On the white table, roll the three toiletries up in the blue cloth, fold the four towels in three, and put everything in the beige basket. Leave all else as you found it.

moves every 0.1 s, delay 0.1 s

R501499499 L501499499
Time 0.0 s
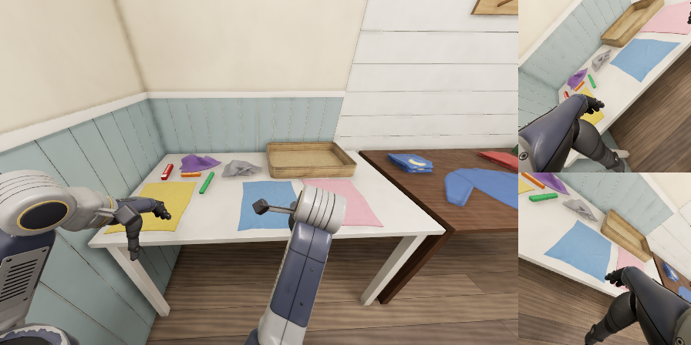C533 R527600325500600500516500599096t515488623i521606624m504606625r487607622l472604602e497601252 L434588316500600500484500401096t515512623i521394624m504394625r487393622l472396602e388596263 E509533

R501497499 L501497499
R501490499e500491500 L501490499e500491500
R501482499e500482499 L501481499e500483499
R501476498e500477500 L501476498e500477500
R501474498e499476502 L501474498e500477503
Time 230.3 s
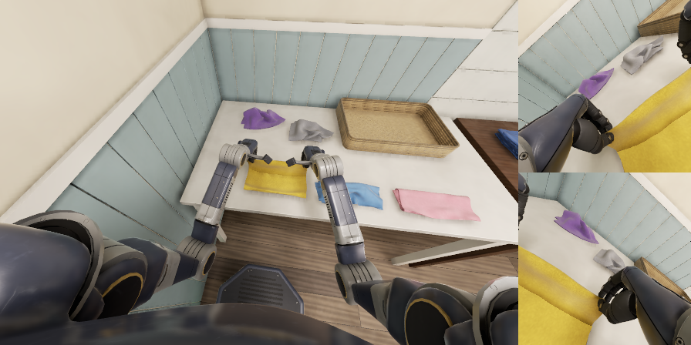C555 R550640357499597523510477597000t516543622i521559625m504558625r488554622l473556609e563626249 L496640366509597521478523405002t515468625i520451625m504452626r488453622l472451609e457626264 E508555

R497499481506500499500i500493498 L497499481506500499500
R497502481507500500500 L497502482507500499500
R497504481508500500500 L497503482508500498500
R497505481508500499500t500507498m500497499 L497505481508500498500
R497506482508500499500 L497507481508500498500
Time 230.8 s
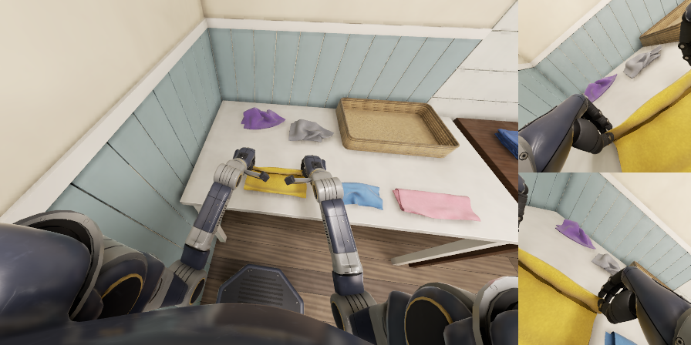C555 R549640349500594535510465593000t516543622i521558625m504558625r488554622l473556609e559628235 L495640358512594533479535409002t515468625i520451625m504452626r488453622l472451609e452628252 E508555

R498507483508500499500r500499500l500499500 L498508483508500498500
R498508484508500499500 L498508485508500498500
R498510486508500499500i499492498 L497509486508500498500
R498512487508500499500 L497511486508500498500
R499513487508500500500m501497499 L498513487507500499500
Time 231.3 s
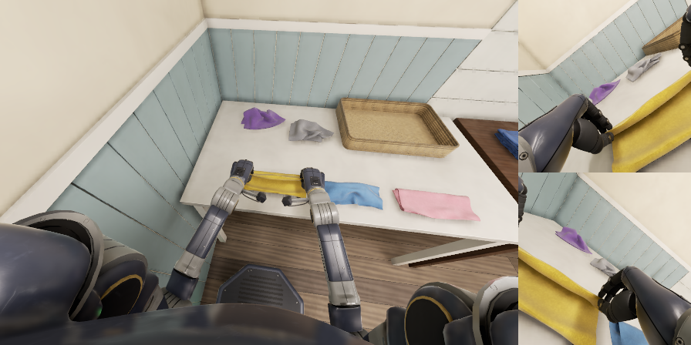C555 R548645341502587549509451587000t516543622i521559626m504557625r488553622l473555609e551626218 L493645350515587547481550415002t515468625i520451625m504452626r488453622l472451609e446627236 E508555

R499513489507500500500t500508497i500492497r500499500l500499500 L498513489507500499500
R499511492506500499500 L499511492506500499500
R499509494505500499500m500497499 L499509494504500499500
R499505496503500500500 L500506496502500499500
hold
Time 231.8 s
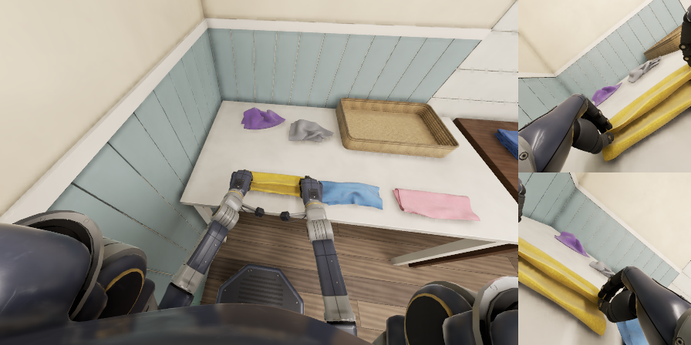C555 R547651337503581559508441580000t516543622i521558626m504557625r488552622l473554609e545623208 L493651346517581556482559421002t515468625i520451625m504452626r488453622l472451609e445625227 E508555

hold
hold
Rt500504499i500494498m500499499r500503500l499502500 Lt502486496i500506498m501502498r499497500l499497500
R500498499t499492501i500504499m500507500r499511501l499508501 L499498499t501498499i501493501m500490500r498486502l498489501
Rt499480502i500513500m500515500r500516501l499518501 Lt500509500i501481501m500482500r499477501l499477501
Rt499477502i500516500m500516500r500518500l500516500 L500499499t500513500i500480500m500481500r500478499l500479500
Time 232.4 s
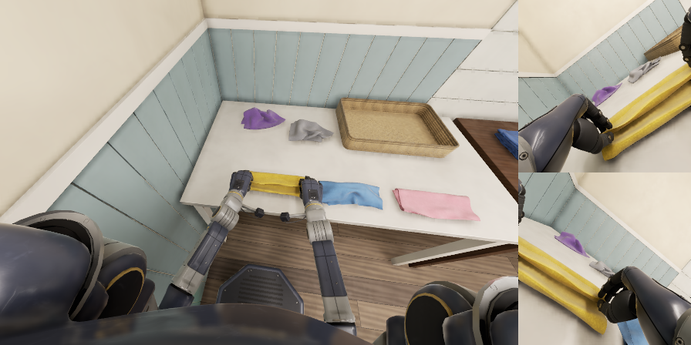C555 R547651337503581559509441580013t516536623i521563625m504564625r487562623l471563610e545623208 L493651346517581556482559421010t515468624i521445627m504442626r486440623l471440610e445624226 E508555

Rm500511500 Lt500513500i500480498m500488498r501486499
Rr500507499l501507499 Li500489499m500490499r501493499l501492499
hold
hold
Rt500498500
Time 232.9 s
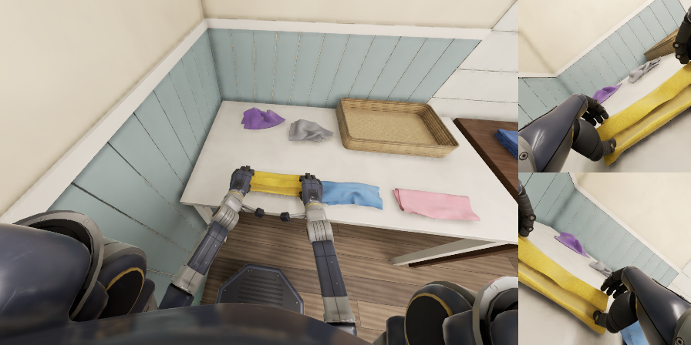C555 R547651337503581559509441580039t515520624i521574625m504575625r487575622l472576609e545623208 L493651346517581556482559421040t515480624i521426625m504426625r488425622l472423609e445624226 E508555

Rt500498500
Rt500497500 Lt500502500
R500498500497500500500 L499498500499499501500
R500496500494500500500 L499495500495499502500
R500493501491500501500 L501492501492500502500
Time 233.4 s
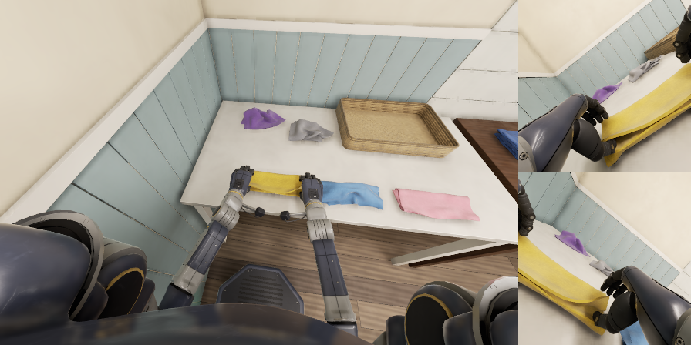C555 R547650337503583555509445583041t515519624i521575625m504575625r487575622l472576609e547624209 L493650346515583554482556419041t515481624i521426626m504425625r488425622l472423609e444625228 E508555

R500491501489500501500t500500501 L502490501489501503500t500500501
R500490501488500501500t500501500 L501490501488500503500t500499500
R500491502487500502500 L501491502487500503500
R500492503487500502500 L501492503487500503500t500499500
R500493503487500501500 L501492503487500503500
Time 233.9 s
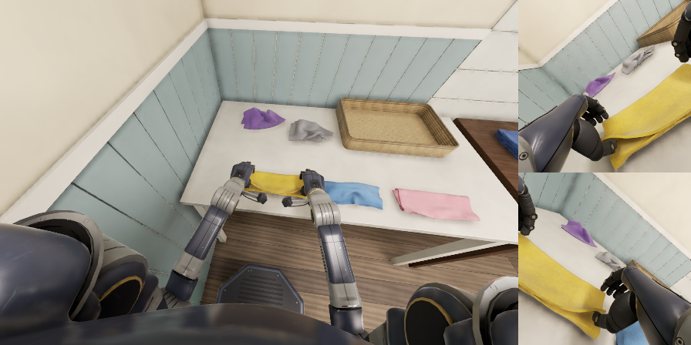C555 R547646337500593537510464593041t515519624i521575625m504575625r487575622l472576609e551626217 L493646347511593535479537409041t515481624i521426626m504425625r488425622l472423609e446627236 E508555

R500494503487500501500 L501494503488500503500
R500494504488500501500 L501495503489500502500
R501496503491500501500 L500496503491500502500
R501497502494499500500 L500497502493500502500
R500498500496499500500 L500498501496500501500
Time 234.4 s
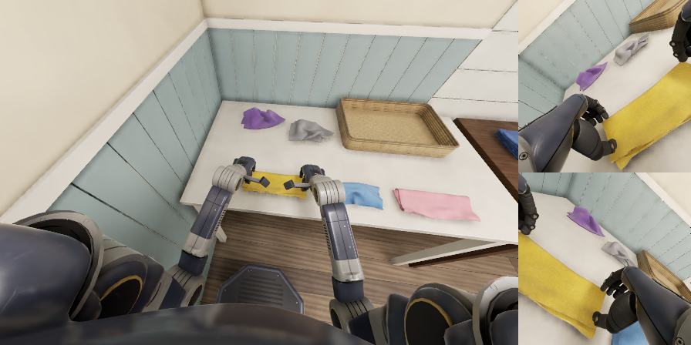C555 R547644339498599515510485598041t515519624i521575625m504575625r487575622l472576609e558628234 L493644348506599514478515404040t515481625i521426626m504425625r488425622l472423609e452628251 E508555

R500499500498500500500
hold
R500499499
Rr500499500l500499500 Lt500499500i500501500m500501500r500501500
R498496505500498500500t500502500i500499500r500497500l500497500 L497497502t500497500i500502500r500503500l500503500
R494490514500496500500t500507499i500497500m500499500 L493492508499499500500t500492499i500504500m500502500
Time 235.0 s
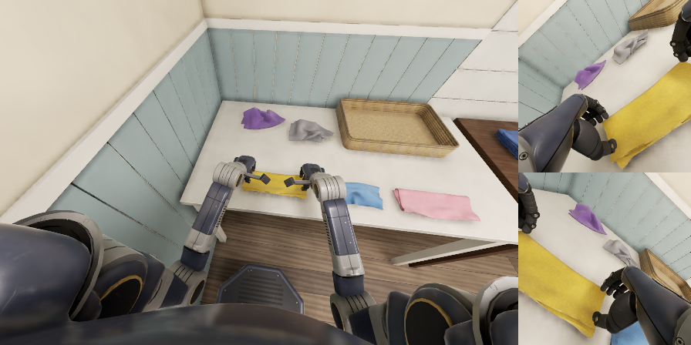C555 R547644339498599514510487599041t515519624i521575625m504575625r487575622l472576609e558628235 L493644348506599513478514404040t515481625i521426626m504426625r488425622l472423609e453628252 E508555

R490485522499493500500t500502500i500499500m500500501 L488487514498498500500t500497500i500502500m500501500
R488481529498490500500t500506500i500497500m500498500 L485484518497498500500t500493498i500504499m500503499
R487477533499489500500t500499501i500499500m500497500 L484482520497498500500t500502500i501500500m500502500
R486476533499489500500t500503500i500497500m500498500 L483482520497498501500i500499500m500501500
R487478530499490500500t500498500i499500500m500499500 L484483518497498501500
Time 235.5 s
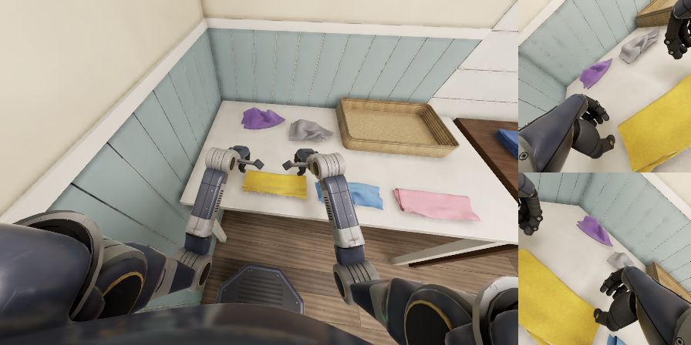C555 R541634354496599511493489599033t515524624i521571625m504572625r487572622l472574609e565622259 L486636357505599509481509402030t515475624i521430625m504429625r488428622l472426609e457626265 E508555

R488480527499491500500 L485484516498498500500
R491483523499492500500i500501500 L488486513498498500500
R493487517500494501500 L491490509e506494515
R496492509500497501500 L495494505
L498497501
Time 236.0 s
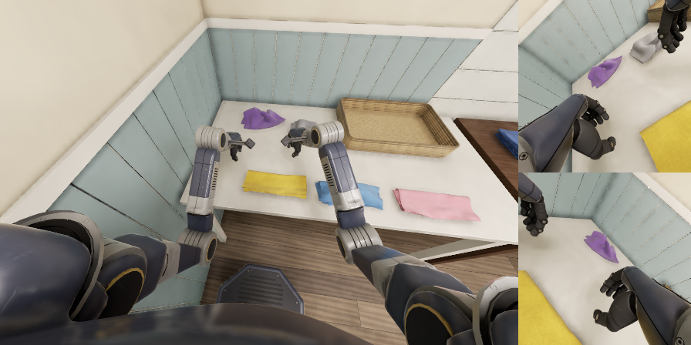C555 R536626366495600508479491597034t515523624i521571625m504572625r487572622l472574609e567615273 L480629364505600505484505401034t515477624i521429625m504429625r488428622l472426609e459623273 E508555

R500499499501500500500
L500499499500499500500
R500499499
hold
hold
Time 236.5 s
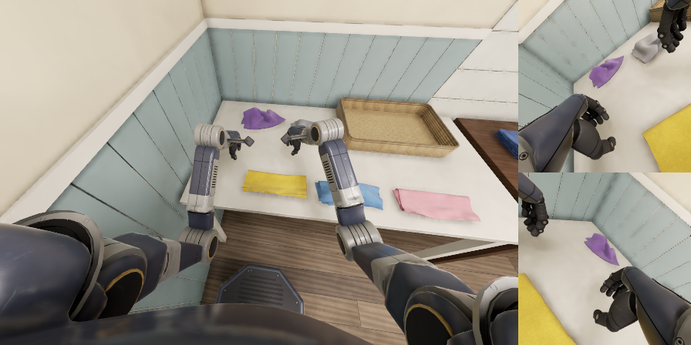C555 R536625367494600508478491597034t515523624i521571625m504572625r487572622l472574609e567614274 L479629365504600505484505401034t515477624i521429625m504429625r488428622l472426609e459622274 E508555

hold
B505500500
B514500500
B523500500
B531501500
B538501500
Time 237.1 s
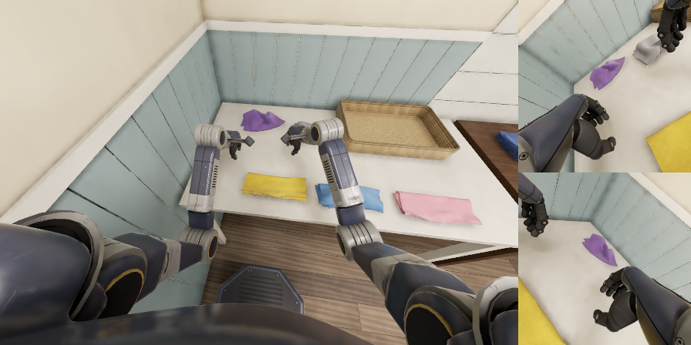C555 R536624368494599508478491597034t515523624i521571625m504572625r487572622l472574609e567614276 L479628366505600505484506401034t515477624i521429625m504429625r488428622l472426609e460623276 E508555

B544501500
B548501500
B551500500
B553500500
B553501500
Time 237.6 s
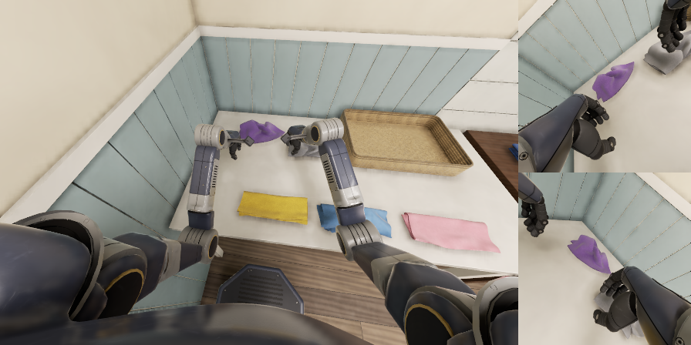C555 R536625368494600508478491597034t515523624i521571625m504572625r487572622l472574609e568614277 L479629365505600505484505401034t515477624i521429625m504429625r488428622l472426609e460622278 E508555

B551501500
B547501500
B543501500
B537500500
B530500500
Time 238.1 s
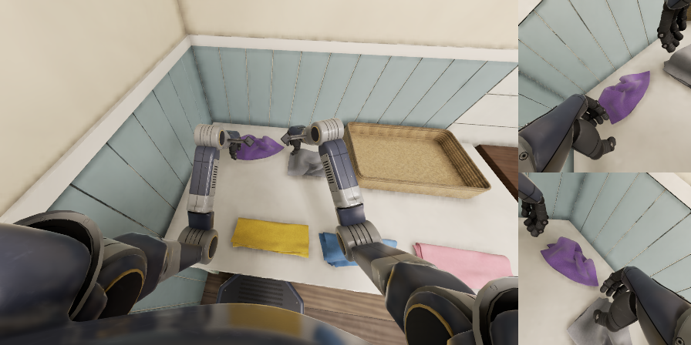C555 R536625367494600508478491597034t515523624i521571625m504572625r487572622l472574609e567614273 L479629365505600505484505401034t515477624i521429625m504429625r488428622l472426609e459622274 E508555

B522500500
B513500500
hold
hold
hold
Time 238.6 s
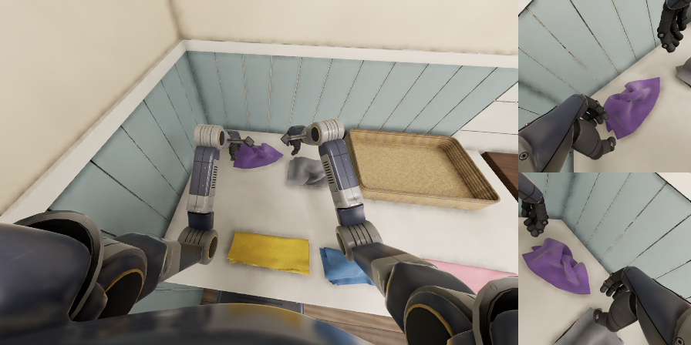C555 R536625367494600508478491597034t515523624i521571625m504572625r487572622l472574609e567614273 L479629364505600505484505401034t515477624i521429625m504429625r488428622l472426609e459623273 E508555

hold
hold
hold
hold
hold
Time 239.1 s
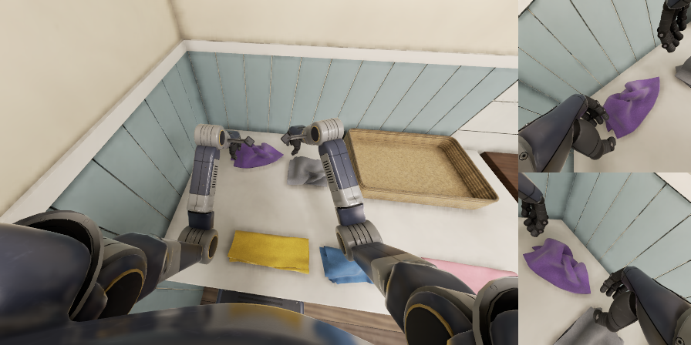C555 R536625367494600508478491597034t515523624i521571625m504572625r487572622l472574609e567614274 L479629365504600504484505401034t515477624i521429625m504429625r488428622l472426609e459622274 E508555

hold
hold
R497504506500497500500t500501500r500499500l500499500 L500502502502500500500r500501500l500501500
R493510514499493500500t500505499i500498499m500498499 L500505505504501499500t500495500i500503500m500501500
R490515519499489499500t499500500i500501500m500499500 L500509508505501499500t500501500i500499500m500499500
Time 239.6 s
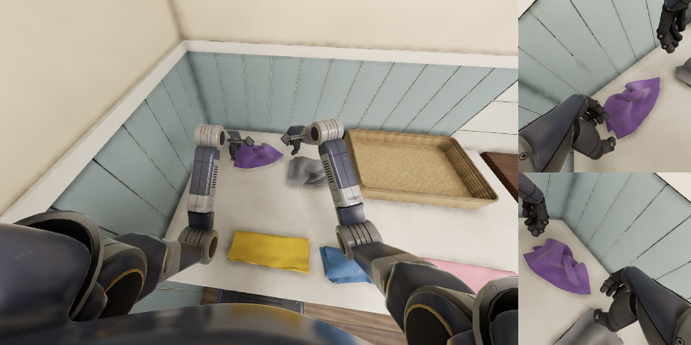C555 R535626369494600508477491597034t515523624i521571625m504572625r487572622l472573609e567614275 L479629366505600506484507401034t515477624i521429625m504429625r488428622l472426609e459623274 E508555

R489518521499487499500t500503500i500498500m500499500 L500513509506501499500t500496500i500502500m500501500
R488520521498487499500t501506499i500497500m500498500 L501516509507501499500t500502500i501500500
R489521520499486499500t500499500i500499500m500499500 L501518509507501499500i500501500
R489522518499486500500 L501519510507501499500
R489523516499487500500 L501521510507501499500
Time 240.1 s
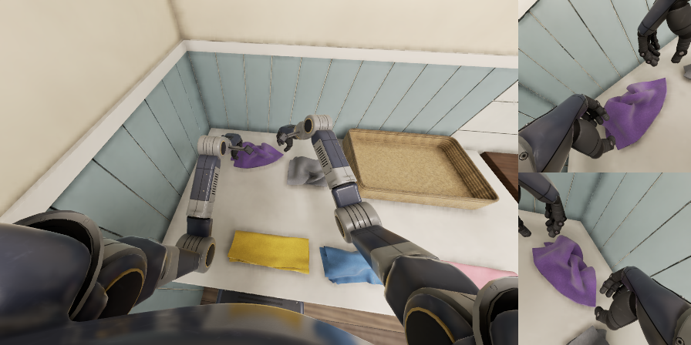C555 R529638381495600502451496587027t515527624i521569625m504570625r487571622l472573609e565604286 L480638372507598518482519403032t515476624i521430625m504430625r488429622l472427609e457625268 E508555

R490522514499489499500m500501500 L501522509
R492520512500492499500 L502521507
R494516508500495500500 L502516506501500500500
R496512504500497500500 L501512504
R497505501 L500506502
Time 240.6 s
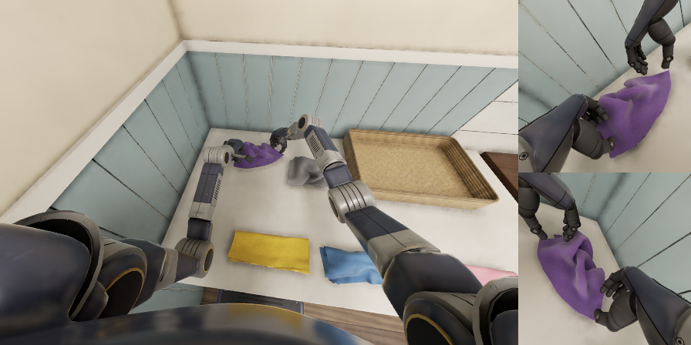C555 R525648388496600499438498579031t515524624i521570625m504570625r487571622l472573609e560596293 L481649377508597522482524405032t515477624i521430625m504430625r488429622l472427609e457625266 E508555

hold
R500499498
hold
hold
hold
R500502499 L501502499
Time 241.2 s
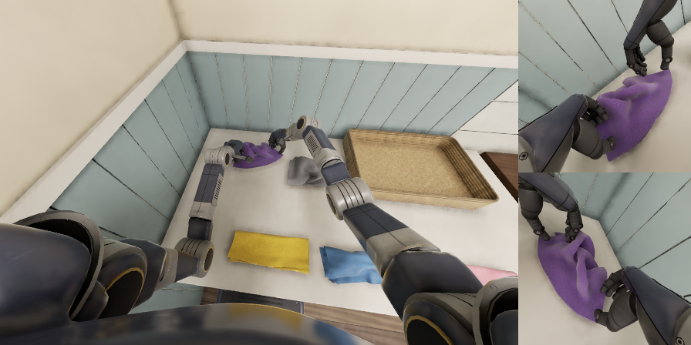C555 R524650389496600499437498578031t515524624i521570625m504571625r487571622l472573609e559594294 L481650378508597523482524405032t515477624i521430625m504430625r488429622l472427609e457625267 E508555

R500506498 L501505498
R500507498 L500506498
R500507498 L500506499
R500507498 L500506499i500499500
R501506499 L500506499500501500500
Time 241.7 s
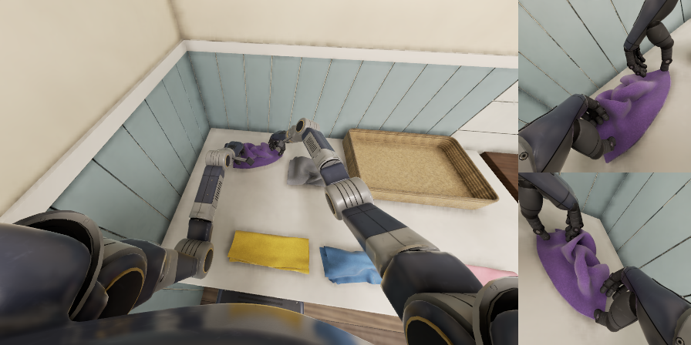C555 R524653388496600499437498578031t515524624i521570625m504571625r487571622l472573609e558594294 L481653378508597523482524405032t515477624i521430625m504430625r488429622l472427609e457625266 E508555

R501503499
L500501499
R500499498
hold
hold
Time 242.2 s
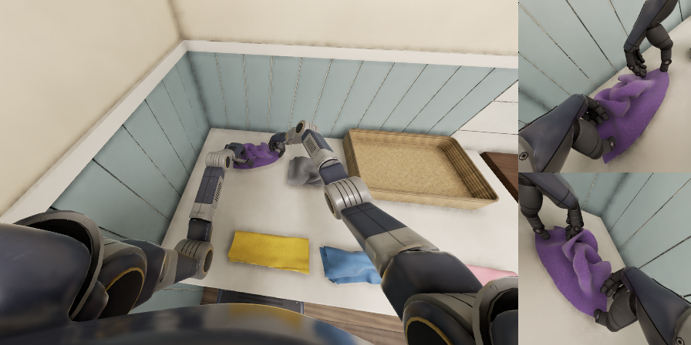C555 R524655389496600499437498578031t515524624i521570625m504571625r487571622l472573609e557594295 L481654378508597523481524405032t515477624i521430625m504430625r488429622l472427609e457625266 E508555

R500501498
R500502498500499500500
hold
R500501499 Lm501500501
Rt500499500
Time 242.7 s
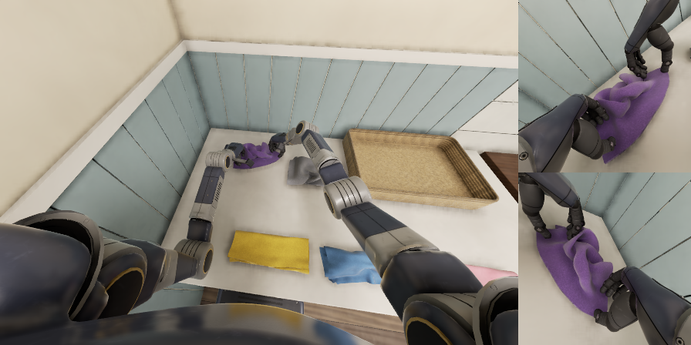C555 R524656388496600499437498577031t515524624i521570625m504570625r487571622l472573609e557594295 L481654378508597523481524405032t515477624i521429625m504430625r488429622l472427609e457625266 E508555

R500501498
Rt500499501
Ri500501501m500500501
Li500500501m499499500
hold
Rt500502500i500498500m500498500r500498500l500498500
R500503498t500506500i500494500m500495500r500495500l500495500 Li501501500
R500504498500501499500i500493500m500494500r500495500l500495500
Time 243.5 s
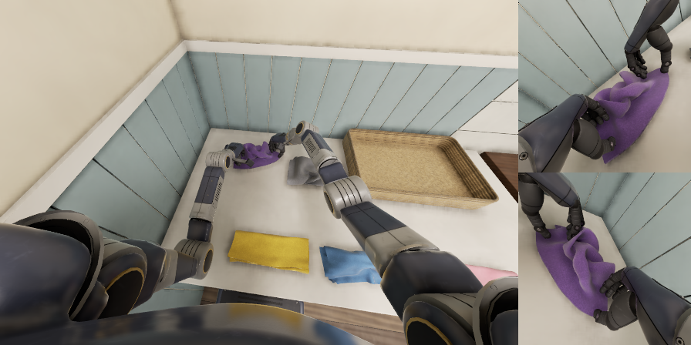C555 R524656389496600499437498577030t515524625i521569626m504569625r487570622l472572609e557594295 L481654378508597523481524405032t515477624i521430626m504429626r488429622l472427609e457625266 E508555

Rt500507500i500493500m500495500r500495500l500495500 Lm500500499
R501504497t500506500i500493500m500495500r500495500l500495500 Li500500499
Rt500507500i500493500m500495500r500495500l500495500
R501505497t500507499i500492499m500495500r500495500l500495500
Rt500508499i500492499m500495500r500495500l501495500
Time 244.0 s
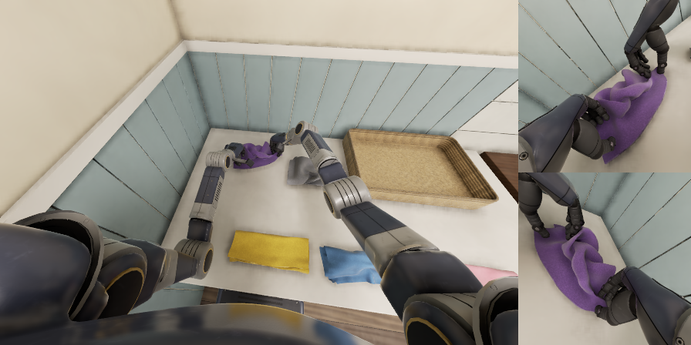C555 R524656389496600500438498578011t515532625i521558626m504560625r487561622l472562609e557594295 L481654378508597523481524405032t515477624i521430625m504430625r488429622l472427609e457625266 E508555

Rt500508499i500492499m500495500r500495500l501494500
R501504497t500505499i500493499m500495500r500495500l500495500 Lt500496500i499501500r500505500l500505500
Rt500502499i500499499m500495500r500495500l500495500 Lt500492499i499503500m500501500
Rm500495500r500495500l500495500 Lt500492498i500504499
Rm500494500r500495500l500495500 Lt500504500i500499500m500500501r500499500l500499500
